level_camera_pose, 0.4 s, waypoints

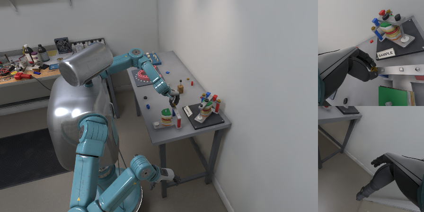R -10 851 457, -9 100 -2, 96 9 28, 96, tips 15 -12 123, 21 106 124, 4 106 125. L 66 846 1011, 0 100 0, -66 0 -75, 15, tips 15 -31 124, 24 -61 125, 6 -62 125. Base. Camera 963, -2 65 76, 100 4 0
R498713364491600498596509528096t500500500i500500500m500500500 L517712503500600500434500425015t500500500i500500500m500500500 B500500500

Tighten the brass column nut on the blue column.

L516711503500600500401500484000t501484494i498508498m499507497
